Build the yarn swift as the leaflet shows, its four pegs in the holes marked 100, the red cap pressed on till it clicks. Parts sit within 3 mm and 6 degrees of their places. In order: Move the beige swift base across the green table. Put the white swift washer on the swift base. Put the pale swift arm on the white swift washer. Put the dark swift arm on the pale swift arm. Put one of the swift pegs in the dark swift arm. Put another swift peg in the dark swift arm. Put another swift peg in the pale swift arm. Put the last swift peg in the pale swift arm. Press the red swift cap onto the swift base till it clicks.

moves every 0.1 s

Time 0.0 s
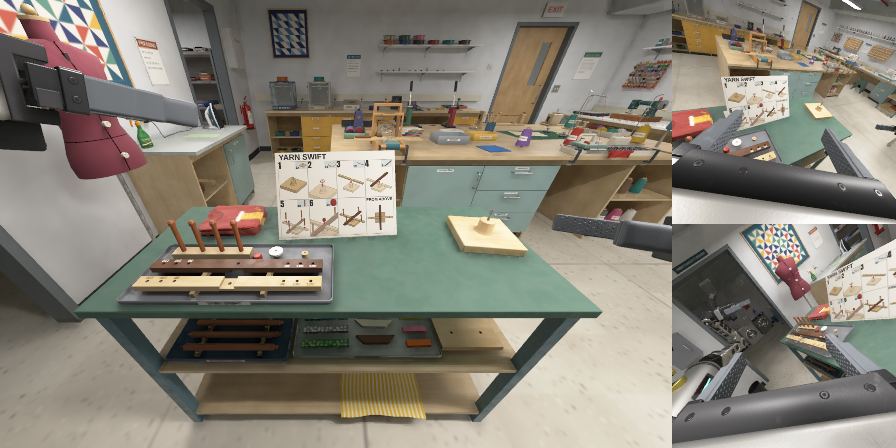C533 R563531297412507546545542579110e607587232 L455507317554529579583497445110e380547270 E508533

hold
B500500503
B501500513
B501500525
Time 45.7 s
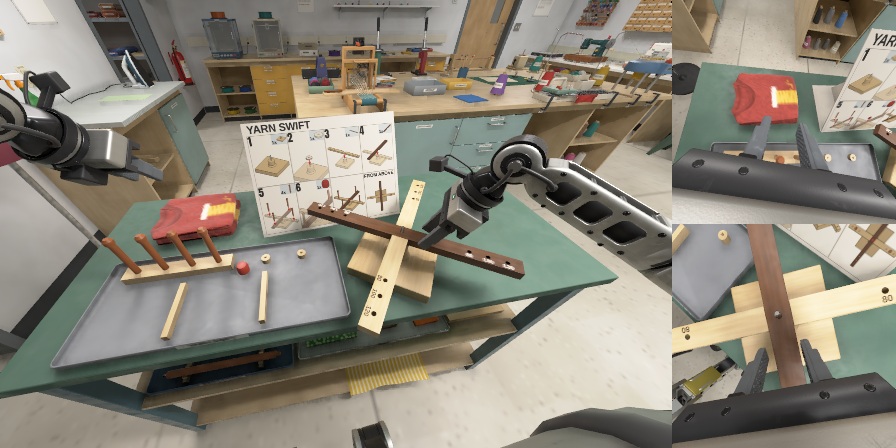C543 R548587335465592516542500591045e615558275 L409557345499575566600500501036e379545252 E487543

R462472499500499502500 L486527483500493500500
R453480499501499503500 L484530482500493500500
R448487500502499503500 L484530482500493500500
R446491500502498504500 L485528483500493500500
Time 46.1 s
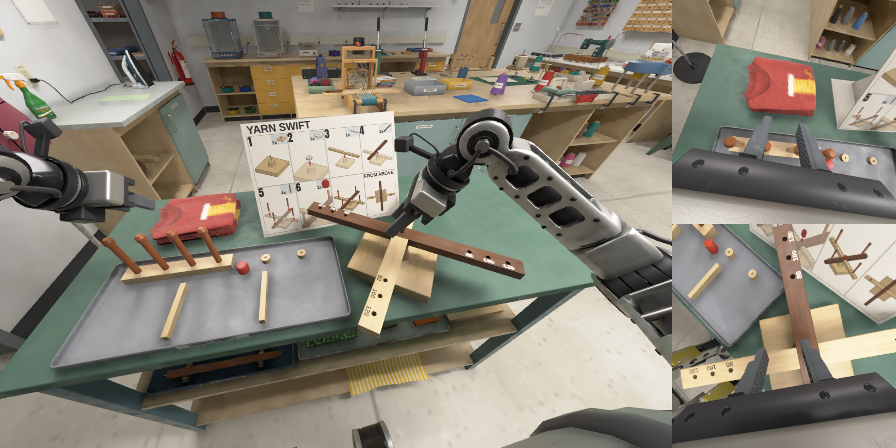C543 R527578335461590517540500591045e603563289 L403569337492575565599500512036e376547240 E487543

R445494500501498504500 L488523486500494500500
R445496500501499504500e458512524 L492517490500496500500
R445497500502499504500e457510521 L495512494
R445497500502499504500e458507518 L497507497500499500500
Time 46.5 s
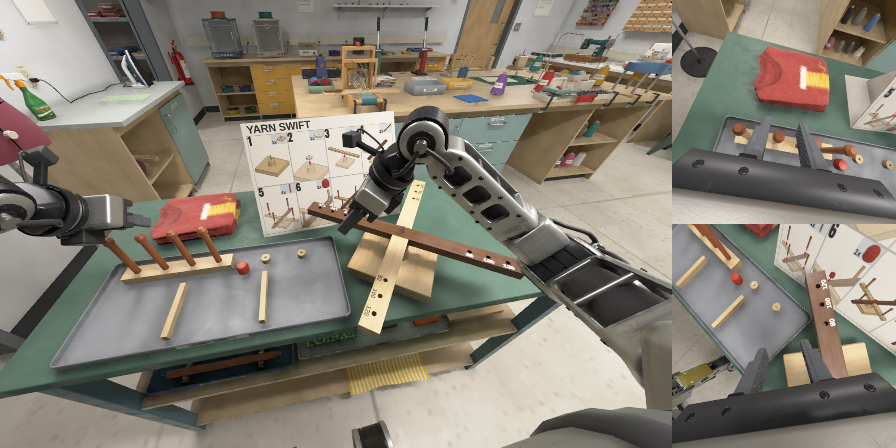C543 R503577335456588518538500592045e585568300 L399576333489575565599500517036e374548234 E487543

R446496500502499504500e458503516 L498504498
R446496500502499504500e458501514
R445496500502499504500e457500511
R445496500501499504500
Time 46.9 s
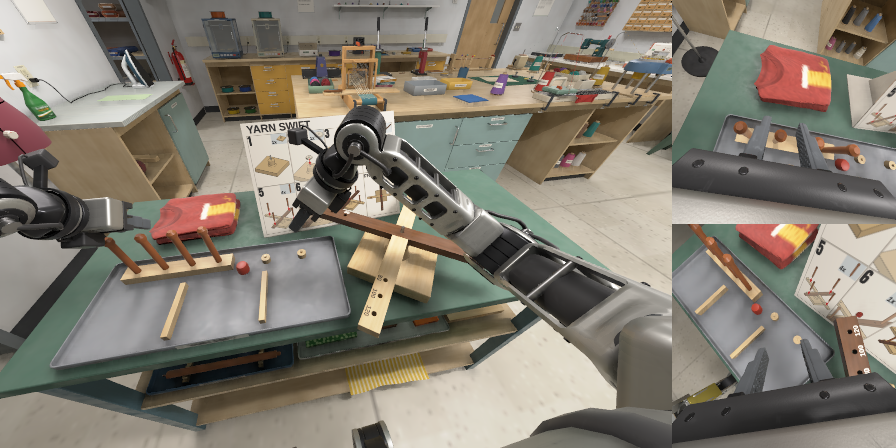C543 R479575335451585519537500593045e566568306 L399577333488575565598500518036e374548233 E487543

R446496501501499504500
R446497501502499504500
R445497501502499504500
R445497501502499504500
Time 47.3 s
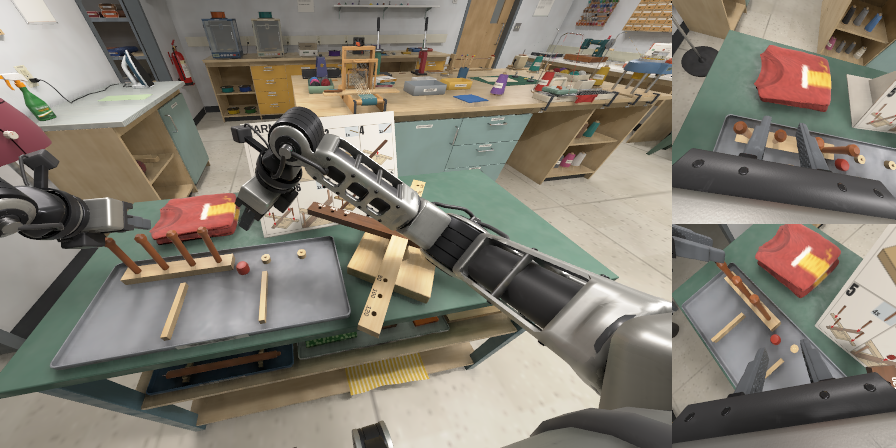C543 R455574336446582520535500594045e548565309 L399577333488575565598500518036e374548233 E487543

R446498501502499505500
R446501501502499505500e459494493
R451504501501499504500
R459507501
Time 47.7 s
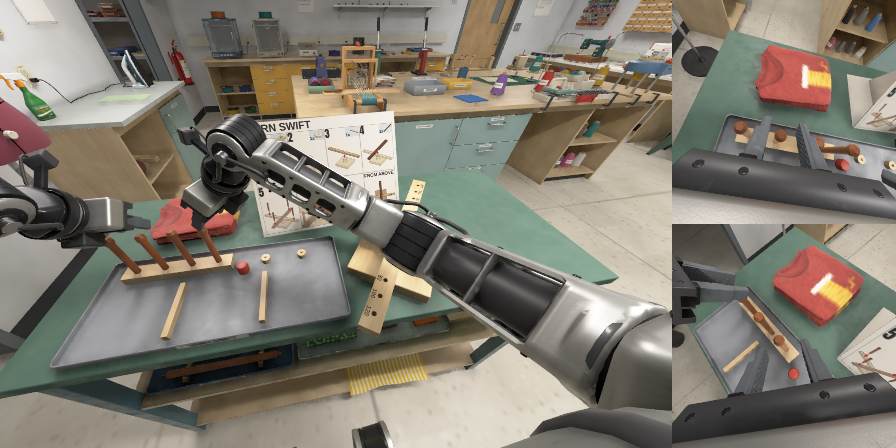C543 R433574336442579520534501594045e530561306 L399577333488575565598500518036e374548233 E487543

R472508502501500501500
R485507501
R494505501
R498502501500500501500
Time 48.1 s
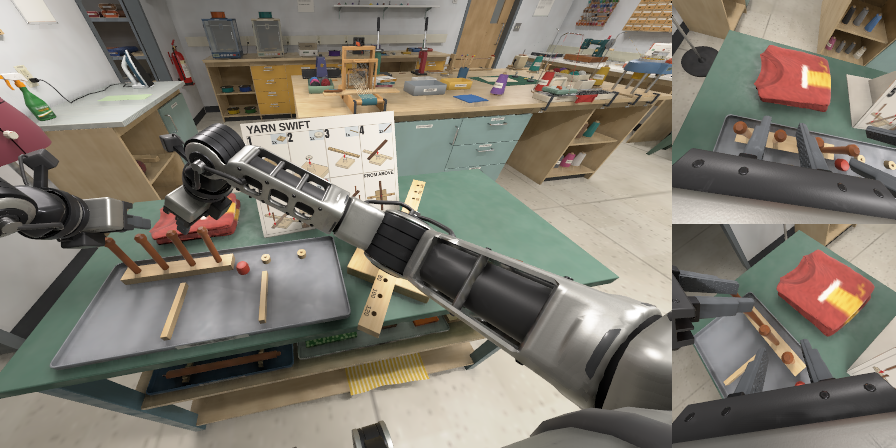C543 R427577336441578521534500594045e523560304 L399577333488575565598500518036e374548233 E487543

R500501501
hold
hold
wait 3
R501510500500500500490 L501509499
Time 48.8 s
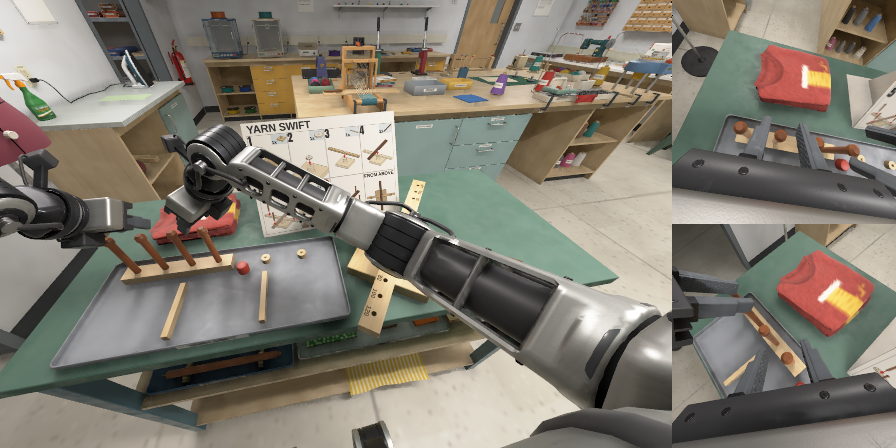C543 R427577336441578521534500594045e524560304 L399577333488575565598500518036e374548233 E487543

R502520500 L501519498499500500500
R501526500 L500527498
R500527499 L500529499
R500524499 L500524500
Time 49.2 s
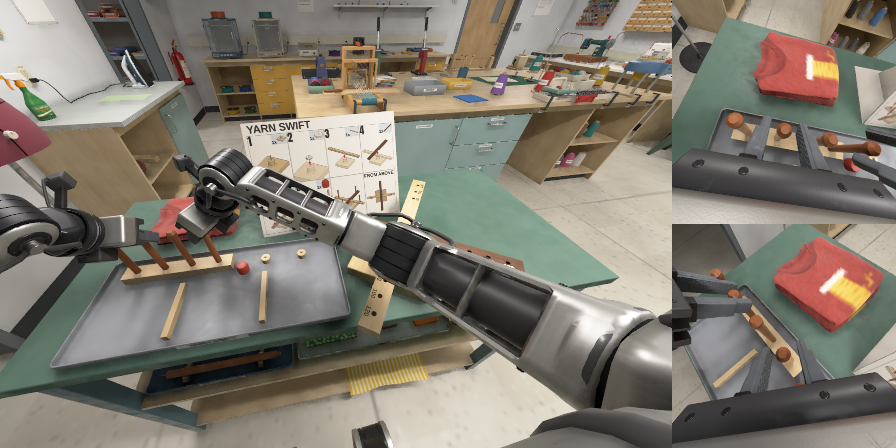C543 R427587336441578521534500594035e525565303 L399587332489576564598500518036e375551232 E487543

R500518500 L500517500
R500512501 L500512500
R500507501 L500508500
hold
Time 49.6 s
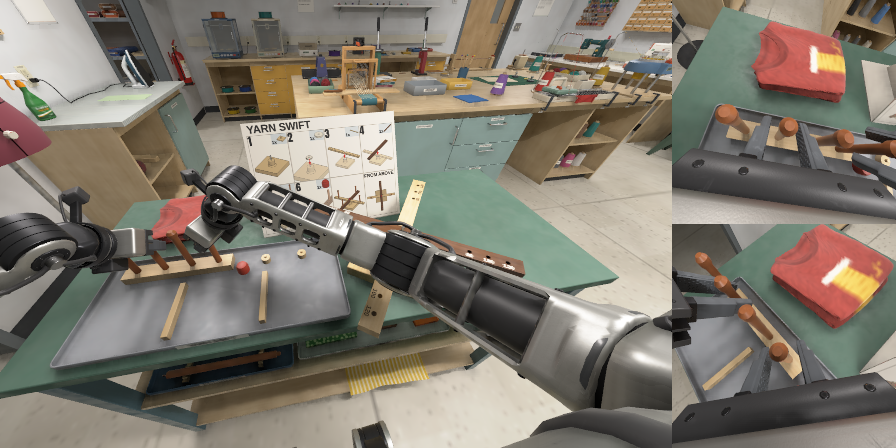C543 R427593336441578521534500594035e526567302 L399593332488576564598500518036e375553232 E487543

R500501500
hold
hold
R500500499
hold
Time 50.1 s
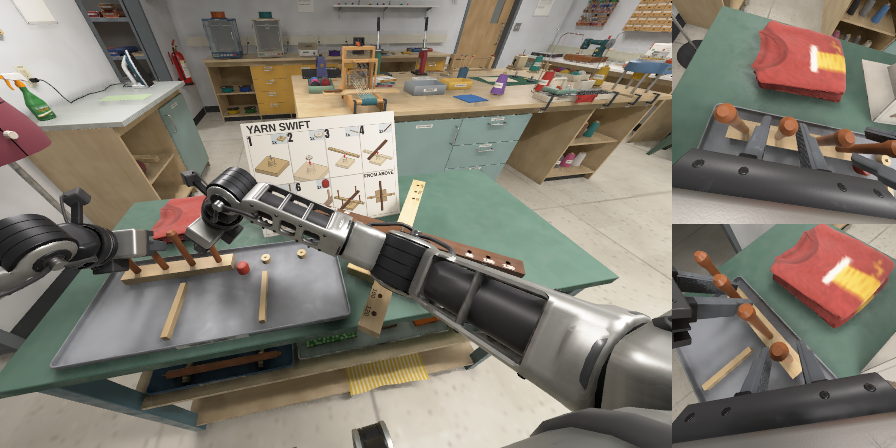C543 R427593336441578521534500594035e526567302 L399593332489576564598500518036e375553232 E487543

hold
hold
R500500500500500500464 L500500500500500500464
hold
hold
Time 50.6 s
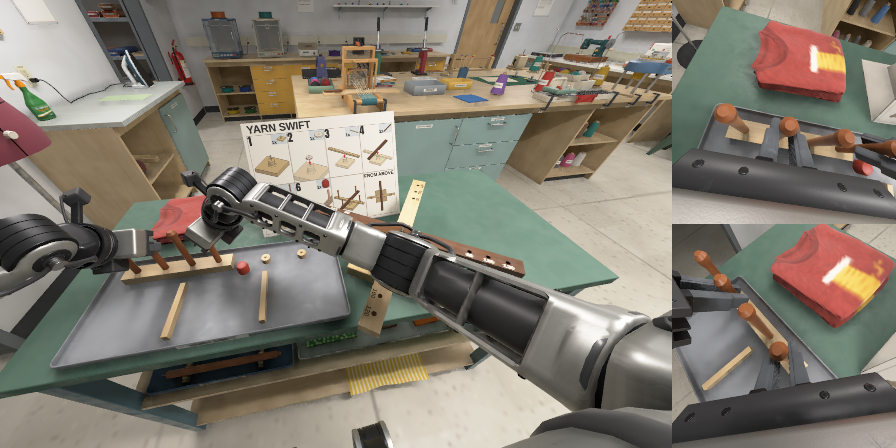C543 R427593336441578521534500594013e526567302 L399593332488576564598500518013e375553232 E487543

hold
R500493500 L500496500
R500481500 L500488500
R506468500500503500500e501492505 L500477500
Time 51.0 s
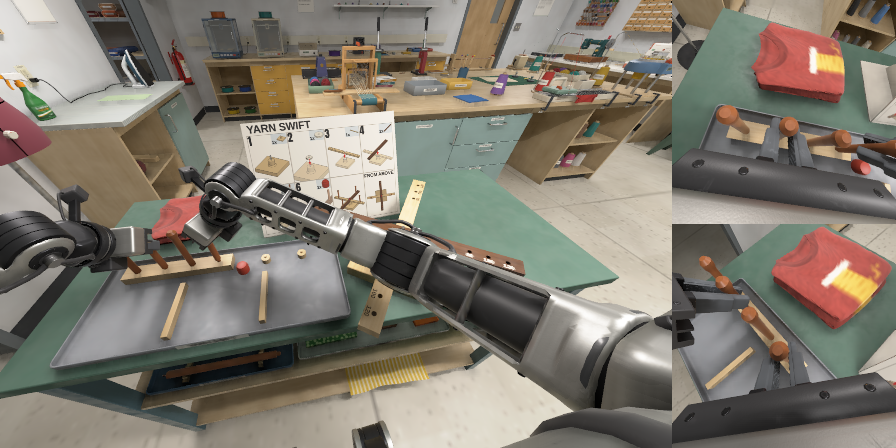C543 R427590336441578521534500594013e526566302 L399591332489576564598500517013e375552232 E487543

R517460500500507500500 L500468500e497488503
R527464500500511500500 L502462500e497486505
R533473500500516500500 L505459501500501500500
R537483500500519500500 L508459502500503500500
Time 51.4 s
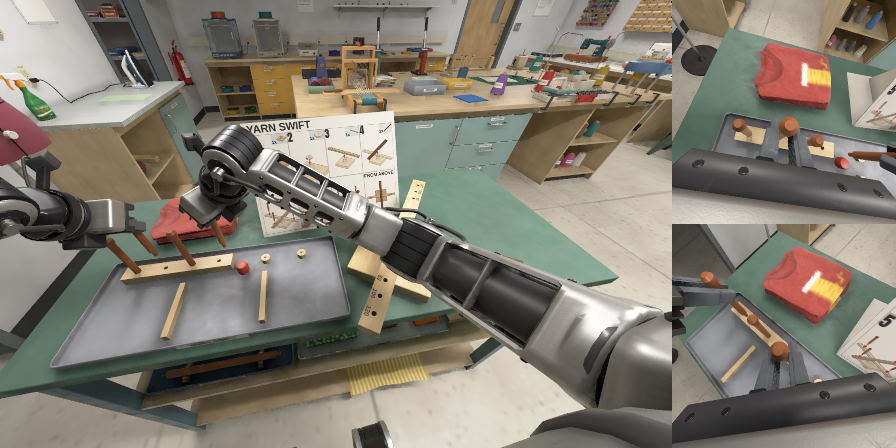C543 R436576336444578528545500589013e531564306 L400577332489576564598500517013e374547234 E487543

R538489500500519500500 L511460504500505500500
R539492500500519500500 L516462505500506500500
R539494499499520499500e523495508 L522465507500506500500
R539496499499520499500e527487512 L527471508500505500500
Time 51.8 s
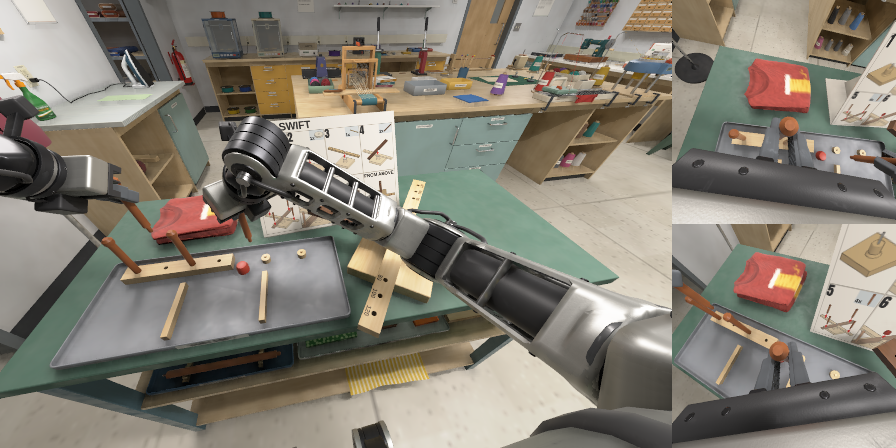C543 R454570335455577545571500570013e540565308 L407559334494576565600500509013e375544242 E487543

R540497499500519500500e528484512 L533477510500505500500
R540498499500519500500e527483511 L537485511500506500500
R540498499499519499500e525481510 L540493512500506500500
R540498498499519499500e524480508 L541499512500505500500
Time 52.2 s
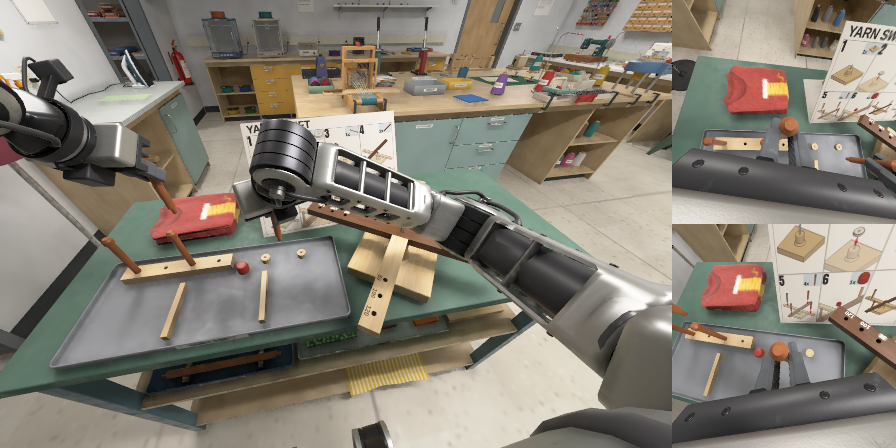C543 R471569335470577556588501547013e552558312 L423551339500576565600500500013e381543255 E487543

R541498498499520500500e524479507 L541502512500505500500
R541498498500520500500e523478506 L541504512500506500500
R540498498500519499500e523477505 L540505512501506500500
R540497498499519499500e521477503 L541504512501506500500
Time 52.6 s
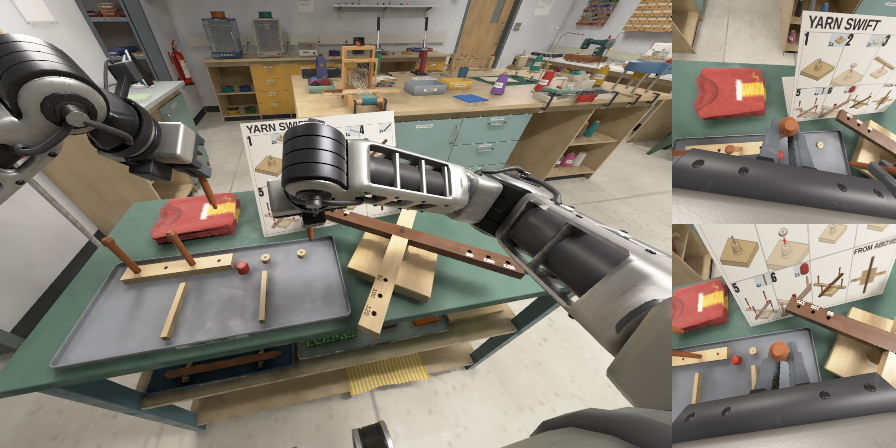C543 R489568334487577562598501520013e563549315 L440553344505576565600500492013e389544266 E487543

R541497497499519500500e521478501 L541504512500506500500
R541498497500519500500e522476500 L541504512500506500500
R540498497500519499500e521477499 L540504512500505500500
R540497497499520499500e519479497 L540504512500505499500
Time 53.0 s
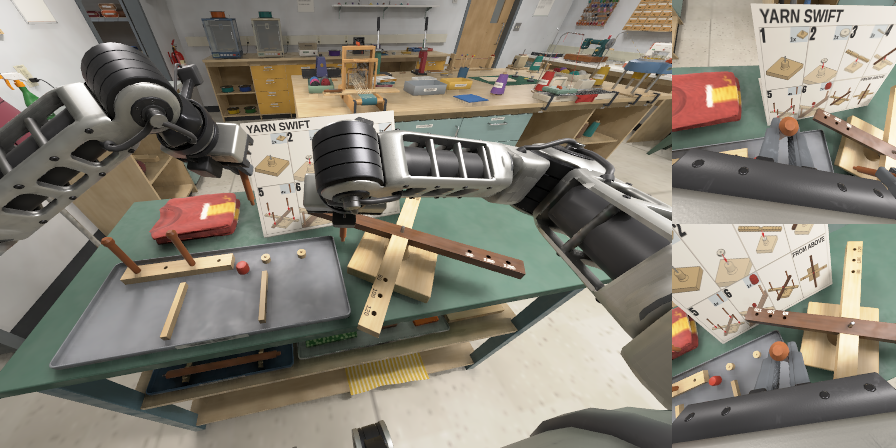C543 R506567333505577563600501492013e572539315 L458555349510576564599501484013e400545277 E487543

R541497496499520500500e521478495 L541505512501506499500
R541497496500519500500e523474494 L541505512501506500500
R540498496500519500500e523474492 L541505512500506500500e516501511
R540497496499519500500e522476490 L540506512500506500500e529500516
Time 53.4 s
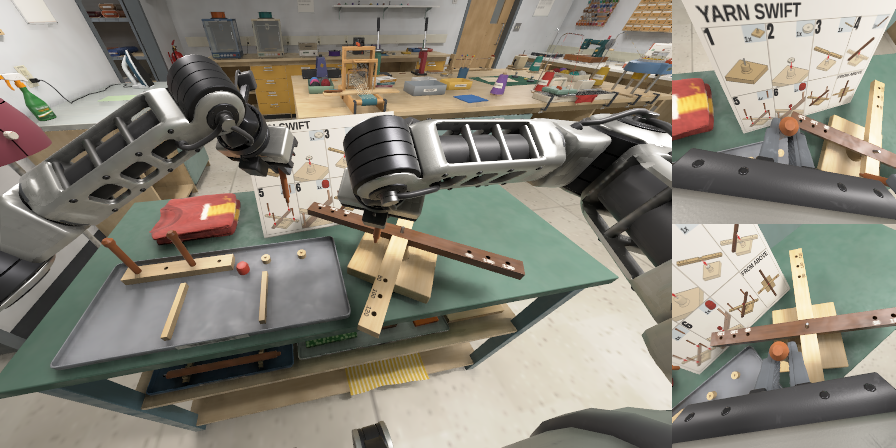C543 R524566331522578559593501463013e582529312 L476557354516576563597500475013e411544284 E487543

R539496495499519500500e522478488 L540507512500505500500
R540497495500519500500e521483487 L539510511500505500500
R540498495500519500500e523484485 L535512511501505500500
R540498495499519499500e522485484 L529514508
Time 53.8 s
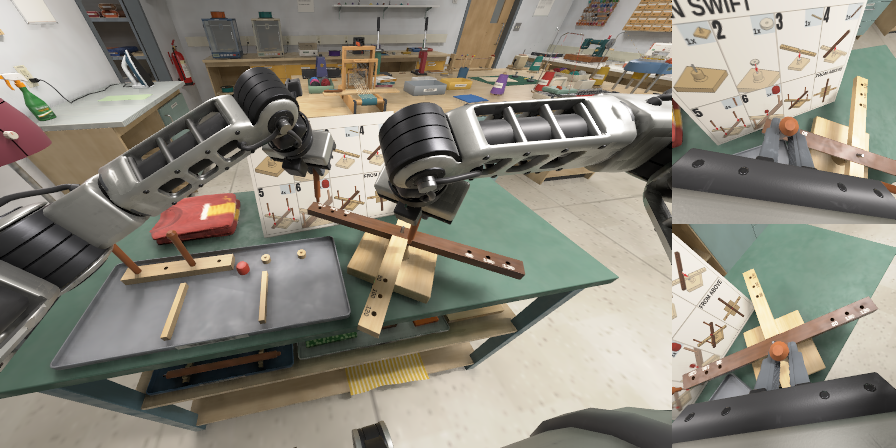C543 R541565329538578550579501439013e593521306 L492561360521576562595500468013e424545289 E487543

R539498495499519499500e522487483 L521515505500502500500
R539497495500520500500e521489482 L513511504
R539498494500520500500e521492481 L506508502
R540500494500519500500e521494479 L502505501
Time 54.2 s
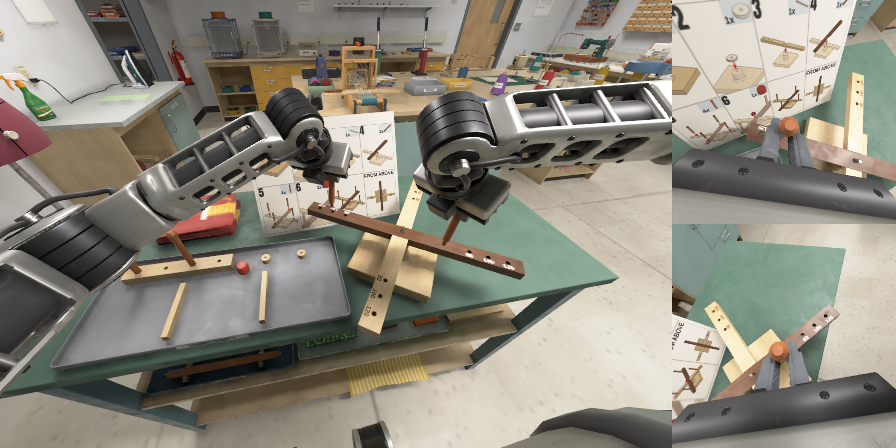C543 R559564326551578536558501418013e602516298 L499566361522576562594500466013e429547290 E487543

R541501494500519500500e522496477 L501502500
R540502494500516500500e521499476
R538505495500512499500e522505476
R530507496500507499500e518509480
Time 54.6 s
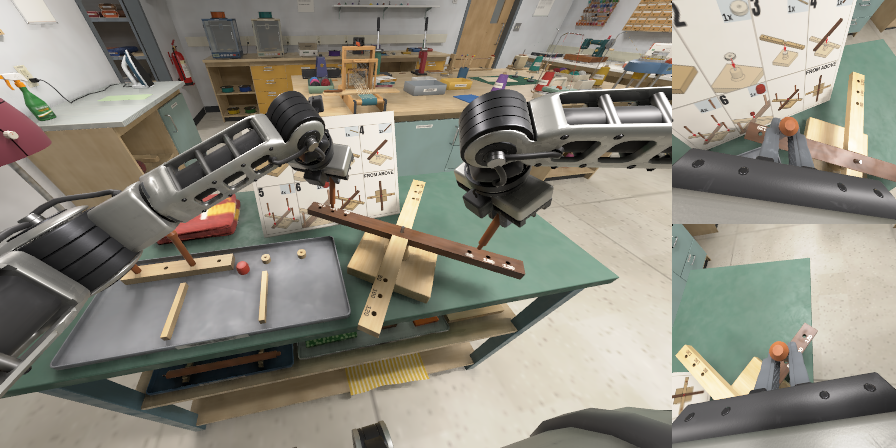C543 R576565324558578523537501407013e612516287 L499567361522576562594500466013e429547290 E487543

R518507498
R508505499
hold
hold
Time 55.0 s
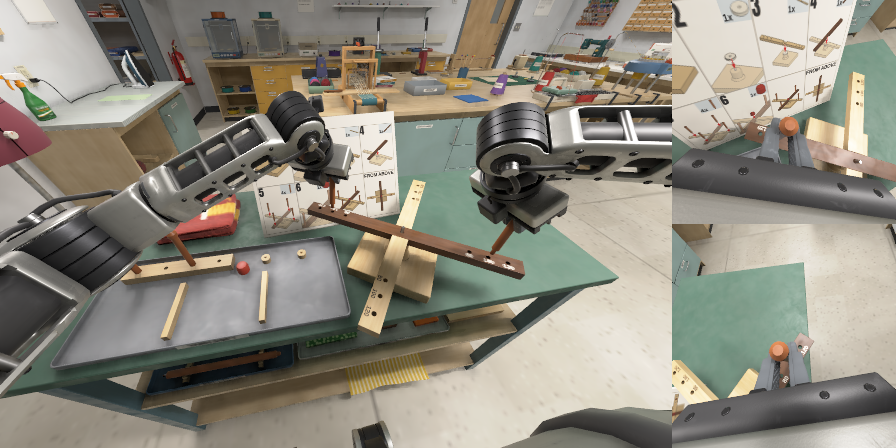C543 R581567323559578522535500406013e615518284 L499567361522576562594500466013e429547290 E487543

hold
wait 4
R499502500 L499503500
R499505500 L499505499
R499507500 L500508499
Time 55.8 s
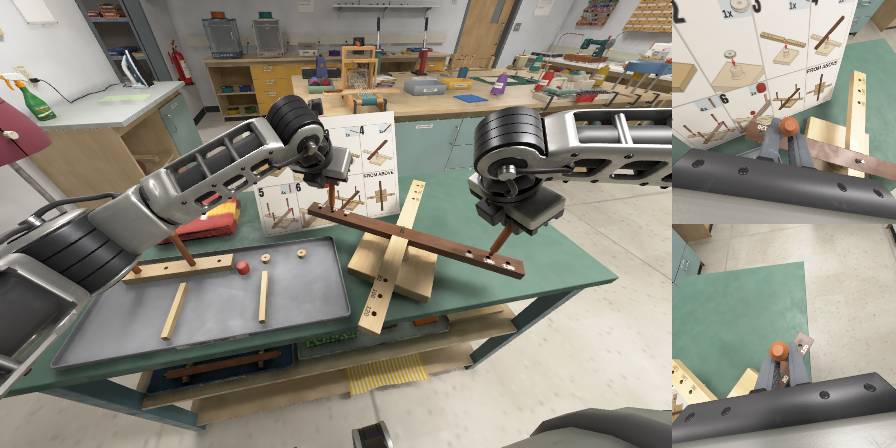C543 R581569323559578522535500406013e615519284 L499568361522576562594500466013e429548290 E487543

R499508500 L500509500
R500509500 L500509500
R500509500 L500509500
R500508500 L500508500
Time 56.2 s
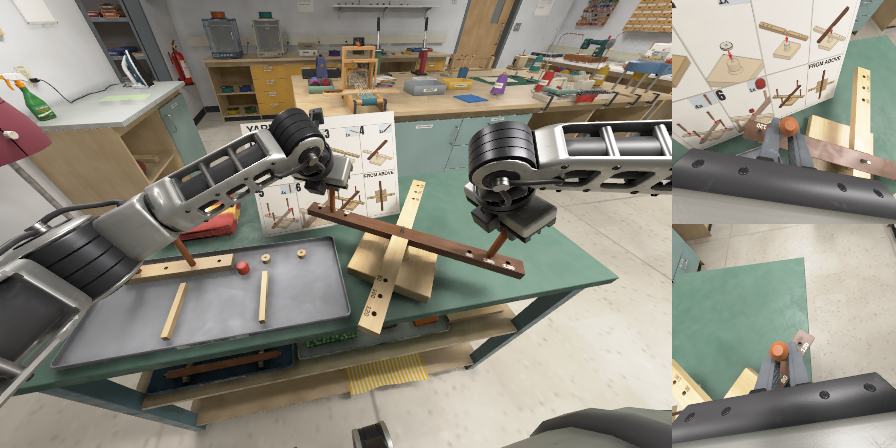C543 R581572323559578522535500406013e615520285 L499572361522576562594500466013e429550289 E487543

R500506500 L499506500
R500504500 L499503500
L500501500
hold
hold
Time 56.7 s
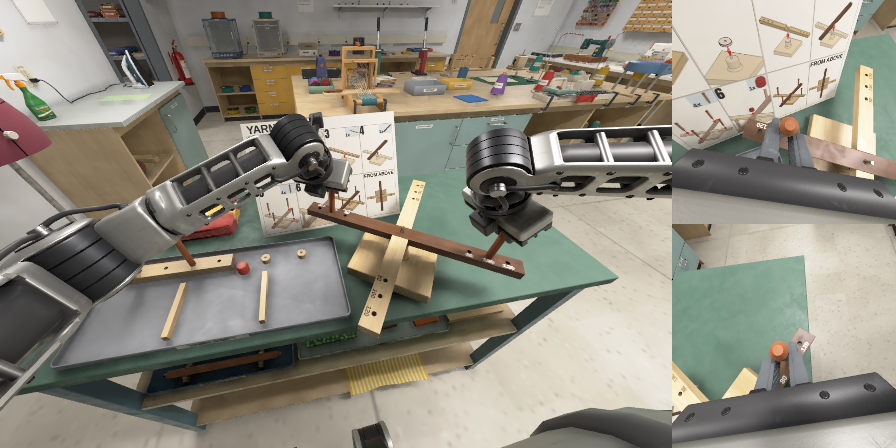C543 R581574323559578522535500406013e615520285 L499574361522576562594500466013e429551289 E487543

hold
hold
hold
R500500500500500500523 L500500500500500500523
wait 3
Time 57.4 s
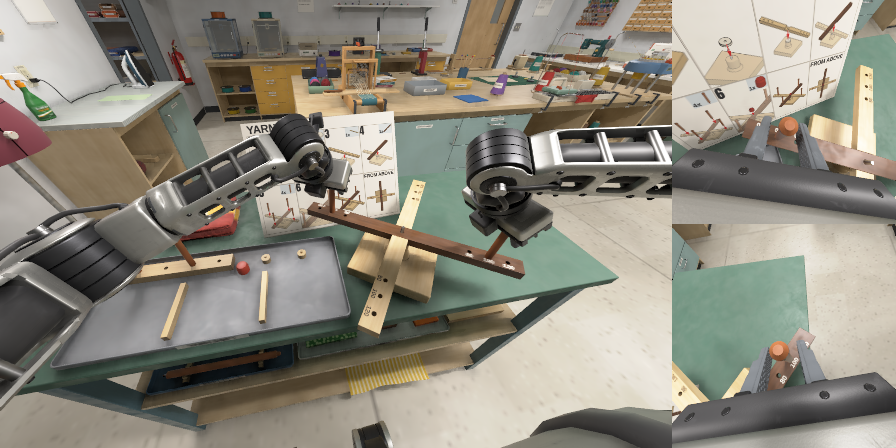C543 R581574323559578522535500406036e615520285 L499574361522576562594500466036e429551289 E487543

R497494499 L499496497
R491483497 L497491493
R481472495500497500500e490480508 L492485487
R471465494500492500500e482466510 L485481482
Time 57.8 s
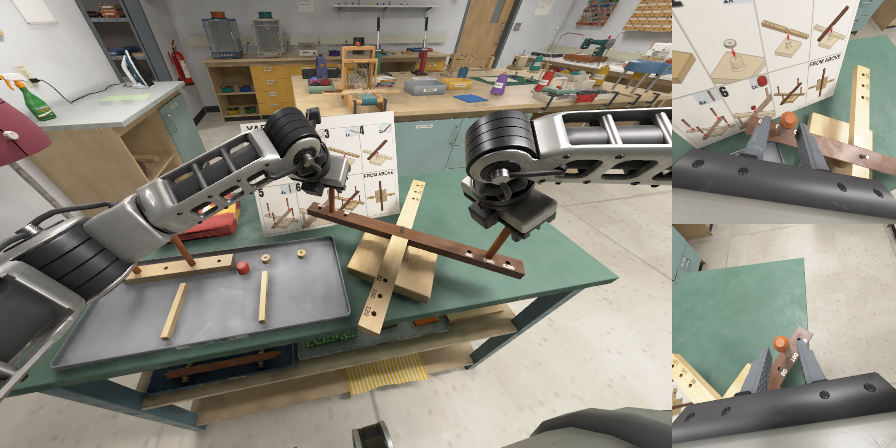C543 R576567322558578523536500407036e612516287 L497570358522576562594500466036e426549289 E487543

R464466496500487500500e477459510 L476482480499498500500
R462474498500484500500e476461508 L468487482499497500500
R462483501501482500500e476470509 L463493485499496500500
R460489502501481500500e475472508 L461498487499495500500
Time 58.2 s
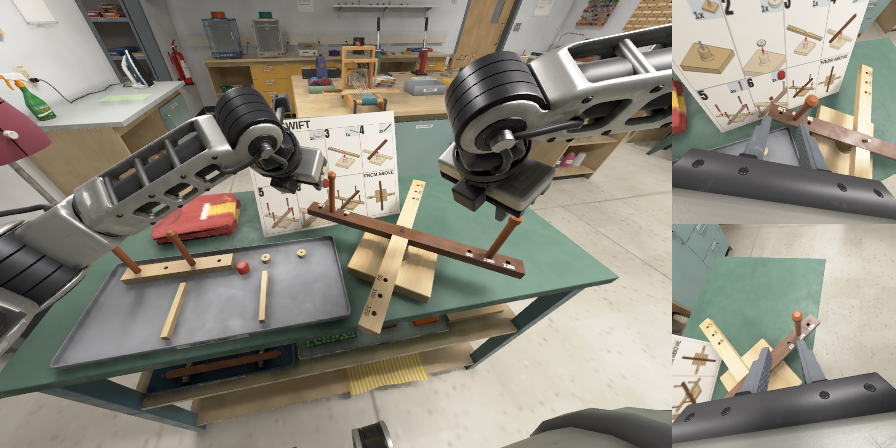C543 R560555321552578536557501418036e602500291 L485564350520576562595500470036e415548285 E487543

R458493503500481500500e472474508 L460501489499494500500
R458497504500481500500e472482510 L459503490499494500500
R457501505501481501500e473489513 L459503491500494500500
R457504506501481501500e473494514 L459504492500494500500
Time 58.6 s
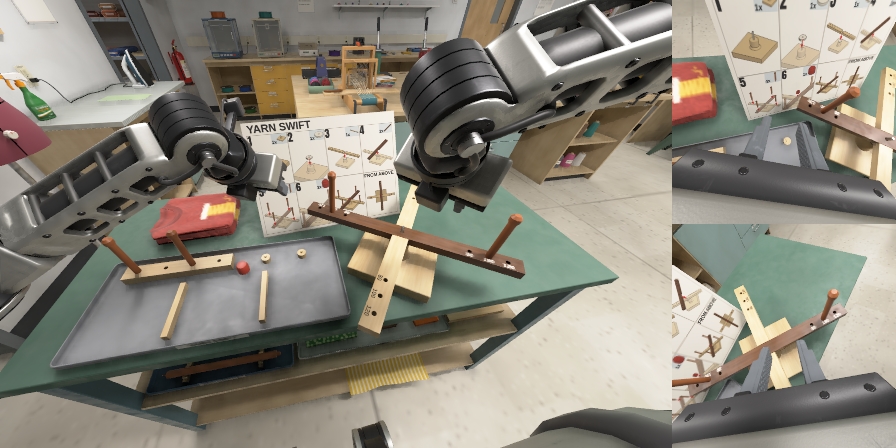C543 R542554322539577550578502437036e590492296 L467565346514576563598500478036e402550277 E487543

R458506506501481500500e474496513 L459504492499494500500
R458507506501481500500e474498512 L459504492499494500500
R457507506501481501500e475500511 L459503492499494500500
R457507505500481501500e476501511 L459504492499494501500
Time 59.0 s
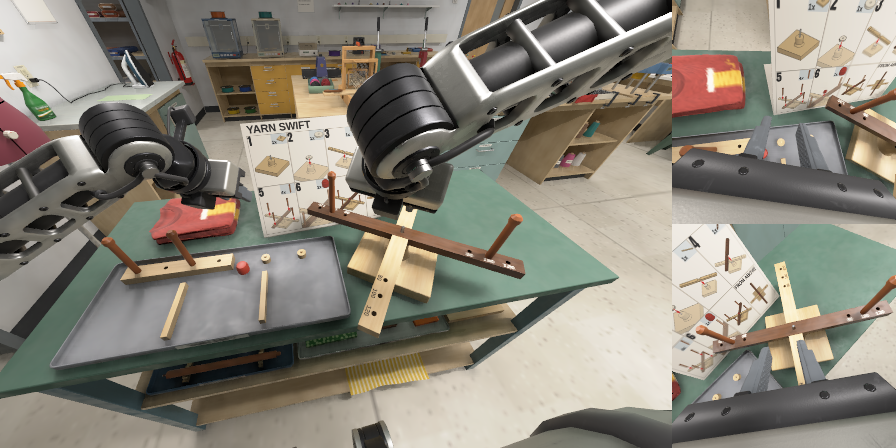C543 R526556325526577559591502458036e578490301 L451566343509577564599499486036e391550267 E487543

R458507505500481500500e478507512 L459504492500494501500
R457507505501481500500e478510513 L459504492500494500500
R457507505501480500500e480508510 L459504492499494500500
R457506505501480501500e480505507 L459503492499494500500
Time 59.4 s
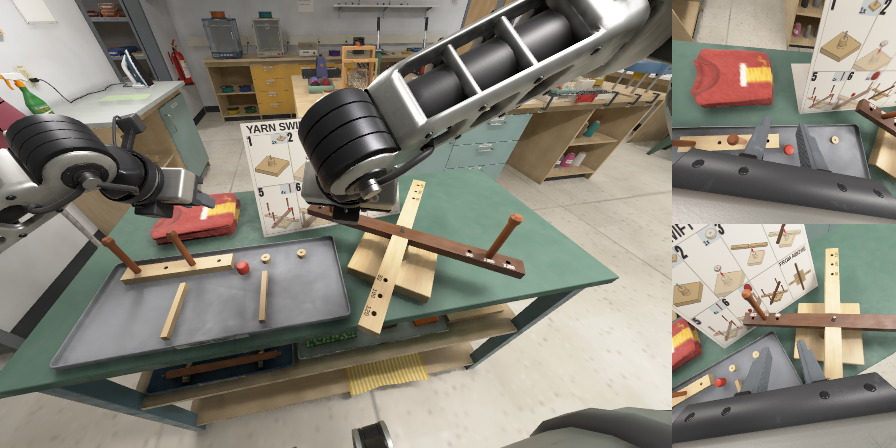C543 R505559327506576565599502489036e568493306 L431568339502577564600500496036e383549255 E487543

R458506504501481501500 L459504492499494500500
R457506504501481501500 L459503492500494500500
R457506504501481500500 L459504492500494500500
R457505503501481500500 L459504492500494500500
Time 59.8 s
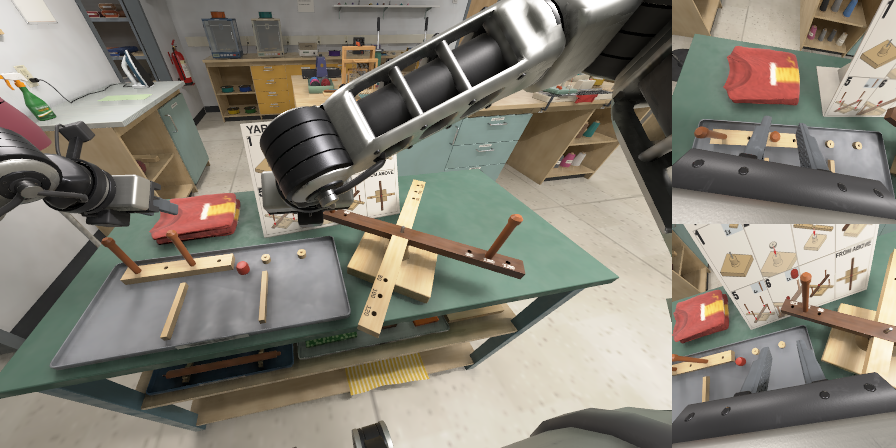C543 R486562329487575565598502518036e559496309 L413569335497577563600499505036e377547243 E487543

R457505503500481501500e483507504 L459505492499494500500
R458506503500481501500e484508504 L459506492499494500500
R458506503501481500500e483509504 L460507492500494500500
R457505503501481500500e482510504 L463509492500495500500
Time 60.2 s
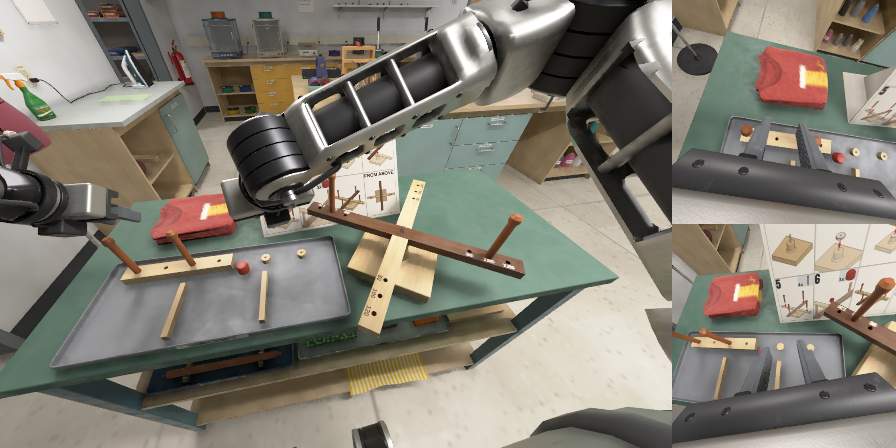C543 R467565330469575559589502545036e551500311 L396572332492578562599499514036e373544233 E487543

R457505503501481501500e482510503 L469510494500497500500
R458505503501481501500 L478509496500498500500
R459506502501481500500 L486508497
R458505502501481500500 L493506498
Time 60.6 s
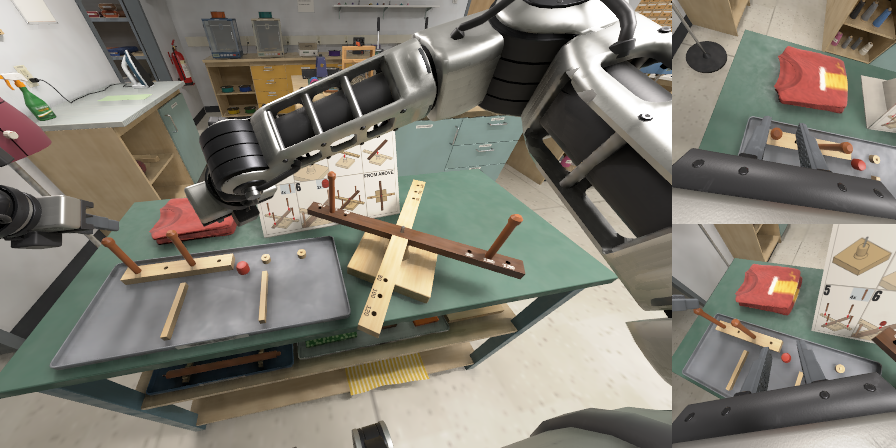C543 R449567332454574549573501568036e543505312 L385576330490578562598499518036e372543227 E487543

R458506502500481500500 L497504499
R459507502500481501500
R458508502501481501500e475517498
R456509502501481501500
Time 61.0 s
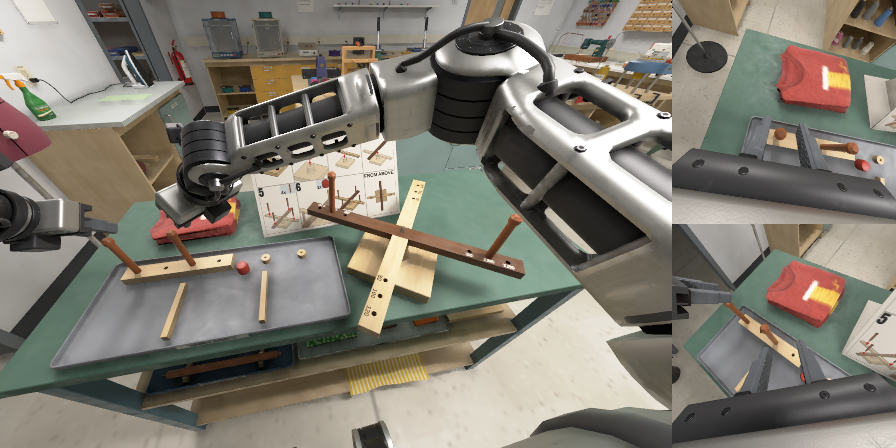C543 R430570332442574534551501586036e532512312 L384577330489578562598499518036e372543226 E487543

R457511502501484500500
R462513503500489500500
R471511502500494500500
R484509502
